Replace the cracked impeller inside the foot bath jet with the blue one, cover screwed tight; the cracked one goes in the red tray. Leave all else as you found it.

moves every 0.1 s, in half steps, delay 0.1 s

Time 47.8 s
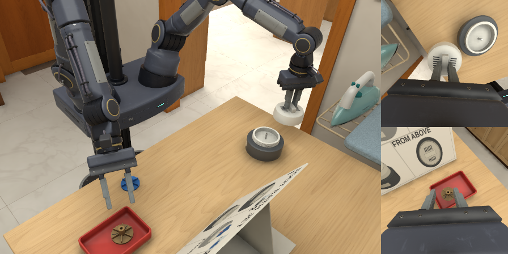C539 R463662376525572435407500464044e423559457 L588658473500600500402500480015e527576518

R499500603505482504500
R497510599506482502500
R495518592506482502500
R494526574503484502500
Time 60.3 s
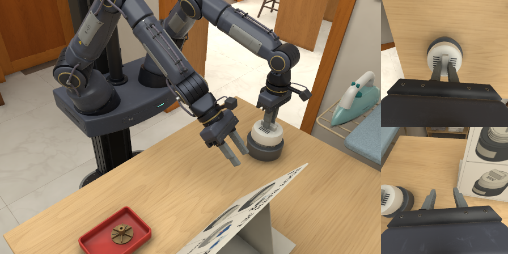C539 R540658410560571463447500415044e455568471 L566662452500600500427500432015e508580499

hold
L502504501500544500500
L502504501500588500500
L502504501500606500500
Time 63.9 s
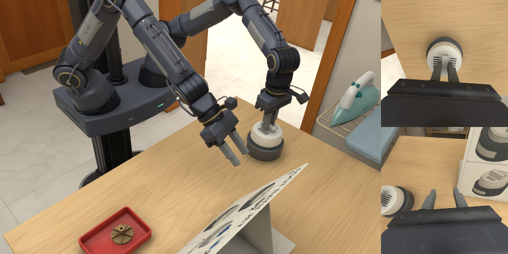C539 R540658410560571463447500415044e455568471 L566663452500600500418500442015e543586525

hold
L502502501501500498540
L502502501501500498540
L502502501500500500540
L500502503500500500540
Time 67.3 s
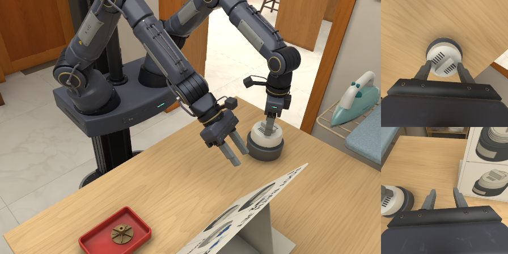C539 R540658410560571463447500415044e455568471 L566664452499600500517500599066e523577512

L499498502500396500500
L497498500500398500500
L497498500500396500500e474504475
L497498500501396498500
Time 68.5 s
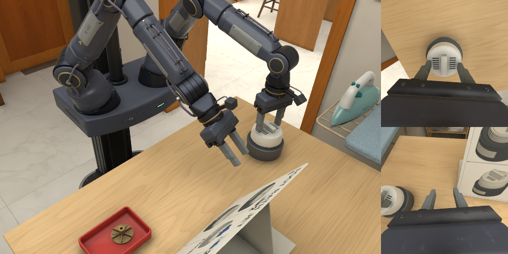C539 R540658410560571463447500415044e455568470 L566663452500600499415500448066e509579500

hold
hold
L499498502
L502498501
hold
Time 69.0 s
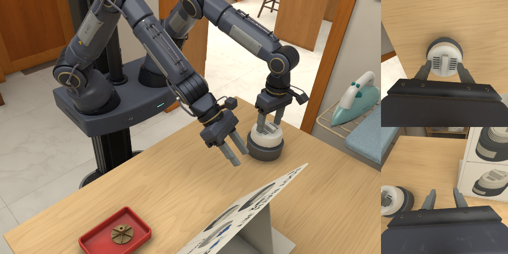C539 R540658410560571463447500415044e455568470 L566663452500600500417500444066e509580500

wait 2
L499500502500500500460
L499500502500500500460
L499498502500500500460
hold
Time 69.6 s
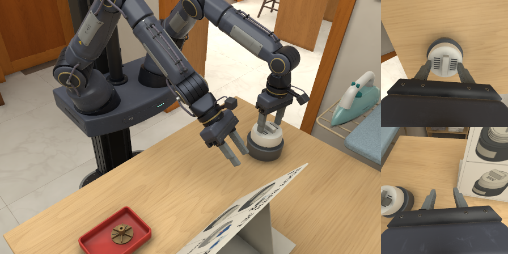C539 R540658410560571463447500415044e455568470 L567664452500600500417500444066e509580499

L499498502500500500460
L499498502500500500461
hold
hold
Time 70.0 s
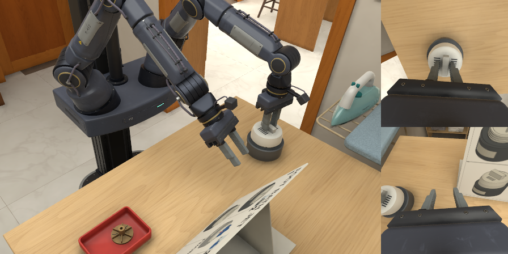C539 R540658410560571463447500415044e455568470 L567663452500600500417500444026e509580499

hold
hold
hold
hold
L500500503501524498500
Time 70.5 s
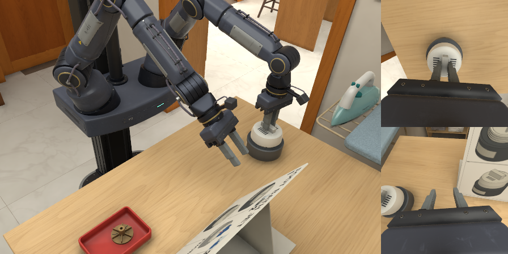C539 R539658409560571463447500415044e455568470 L567663452499600500417499444015e509580499

L500500503501566498500
L500500503498598499500
L502500504498606499500
L502500504500606500500
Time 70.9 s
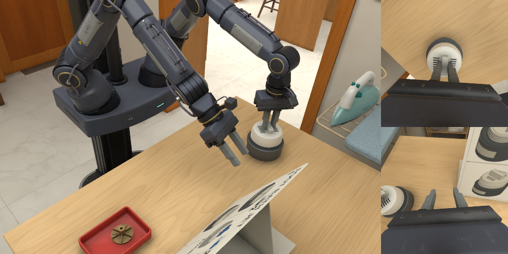C539 R540658410560571463447500415044e455568470 L566664452500600500400500494015e511579502

L502502504500608500500
L502502504500606500500
L502502504500606500500
L502502504500608500500
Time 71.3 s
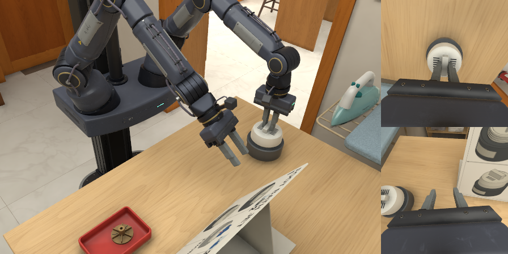C539 R539658410560571463447500415044e455568470 L566664452500600500427500568015e516578506

L502502504500606500500
L502502504500608500500
L503502502500606500500
L503504502500606500500
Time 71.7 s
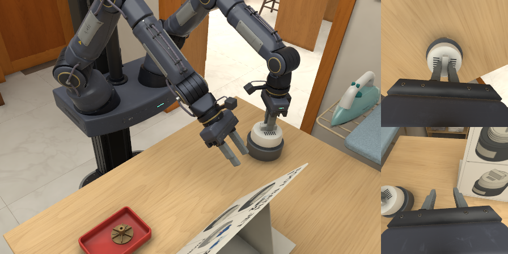C539 R539658410560571463447500415044e455568470 L566664452500600500499500600015e521577510

L503504502500606500500
L503504502500606500500
L503504502500608500500
L503504502500608500500
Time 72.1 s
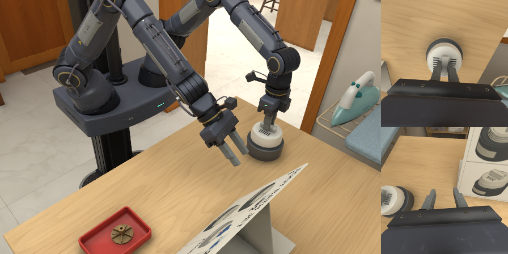C539 R539658410560571463447500415044e456568470 L566664452500600500571500570015e526578513

L503504502500608500500
L502506501500606500500
L502506501500608500500
L502506501500608500500
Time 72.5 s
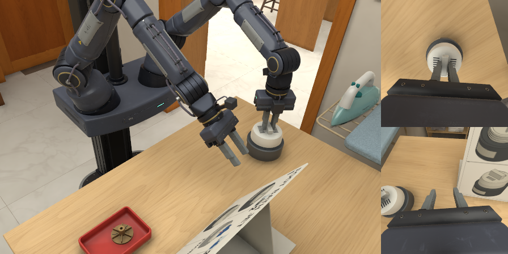C539 R540658410560571463447500415044e456568470 L566664452500600500600500497015e530579517

L502506501500608500500
L502506501500608500500
L502506501500606500500
L500506503500608500500
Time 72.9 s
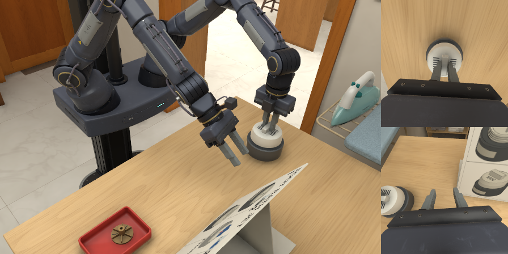C539 R540658410560571463447500415044e456568470 L567664452500600500566500425015e535581519

L500508503500606500500
L500508503500610500500
L500508503500608500500
L500508503500606500500
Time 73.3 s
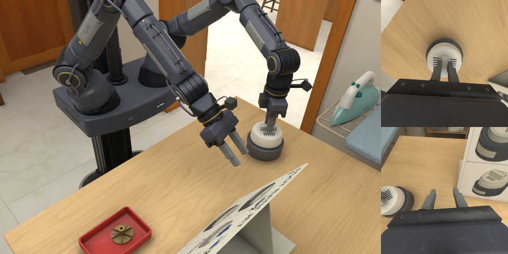C539 R539658410560571463447500415044e455568470 L567664452500600500492500400015e539583522

L500510503500604500500
L500510503500586500500
L500510503500558500500
L500510503500542500500
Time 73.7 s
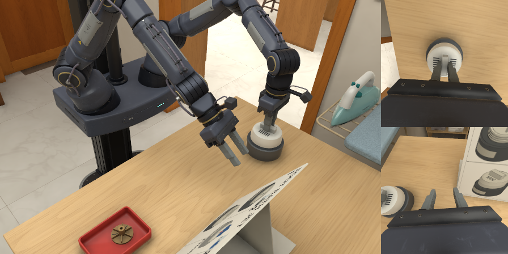C539 R539657410560571463447500415044e455568470 L567664452500600500431500428015e542586524

L500510503500536500500
L500510503501526498500
L499510504501514498500
hold
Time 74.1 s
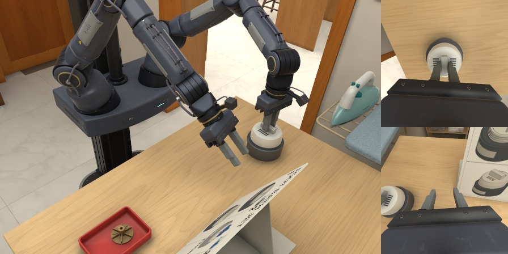C539 R540658410560571463447500415044e456568470 L567664452500600500418500443017e543587524

hold
L499504504
L499500504500500500500
L499498504
hold
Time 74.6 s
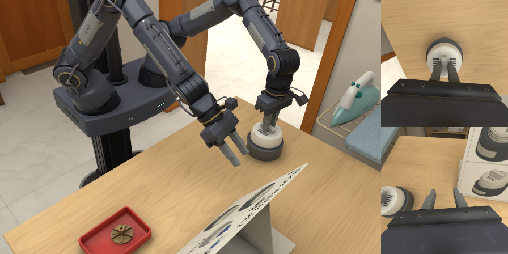C539 R540658409560571463447500415044e455568470 L567665452500600499418500443017e543587525

hold
hold
L500498503501502498534
hold
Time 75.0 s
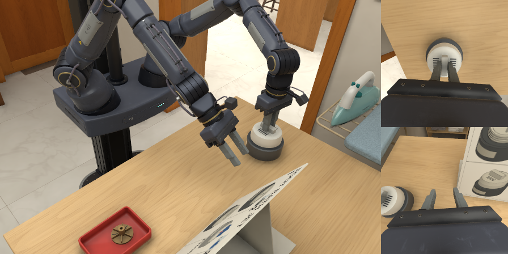C539 R540658410560571463447500415044e455568470 L567664452500600499418500443016e543586525

hold
hold
hold
hold
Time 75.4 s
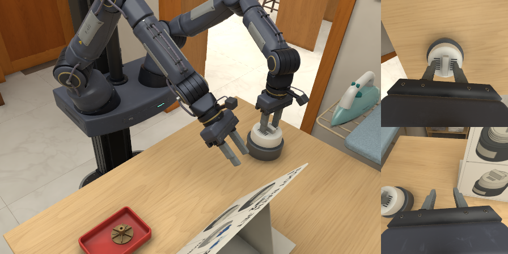C539 R540658410560571463447500415044e455568470 L567664452500600500417500444049e543586525

L497496500
L497482500
L497464500
L498452499494500495500
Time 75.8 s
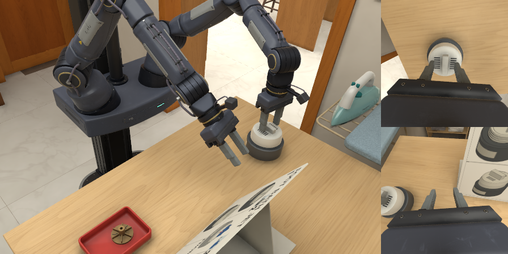C539 R540658410560571463447500415044e455568470 L567662452501600500417500444050e543586525

L498448499486500489500
L500438500479500481500
L500430500474500478500
L496426502473500476500
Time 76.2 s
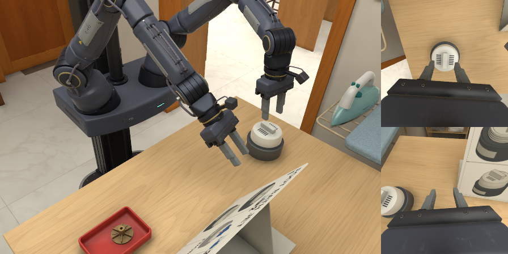C539 R540658410560571463447500415044e455568470 L567650452511599488417502444050e539578531

L491428508473500476500
L484432518471500475500
L476442527471500475500
L467460536471500475500
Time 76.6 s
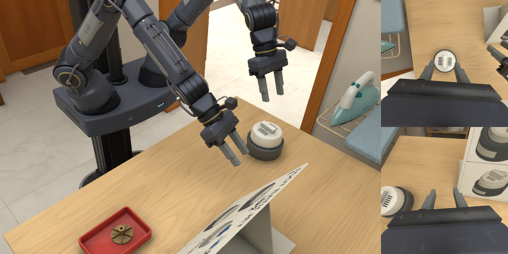C539 R540658410560571463447500415044e455568470 L565635454528590467418505443050e531567546

L463480542474500478500
L465496539477500480500
L471504531482500484500
L478506521487500490500
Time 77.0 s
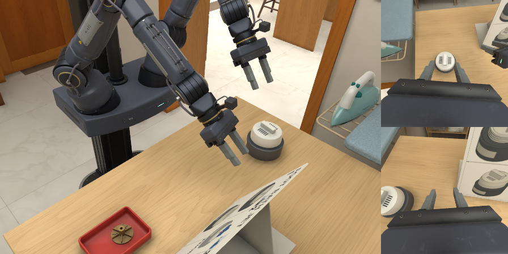C539 R540657410560571463447500415044e456568470 L558631463542576451419508442050e519559562

L483504515491500493500
hold
hold
hold
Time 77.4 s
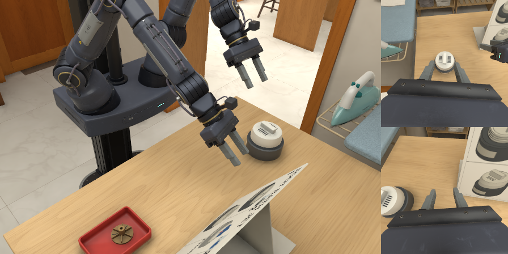C539 R540658410560571463447500415044e456568470 L556632465546571447419508442050e514557566

hold
hold
hold
hold
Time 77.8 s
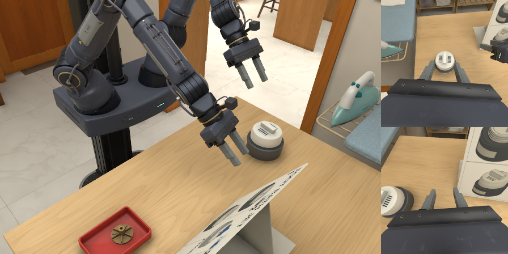C539 R540658410560571463447500415044e456568470 L556632465545572447419508442050e514557566

hold
hold
hold
hold
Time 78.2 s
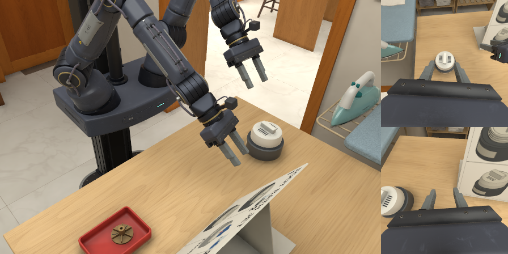C539 R540658410560571463447500415044e456568470 L556632465545572447419508442050e514557566

done
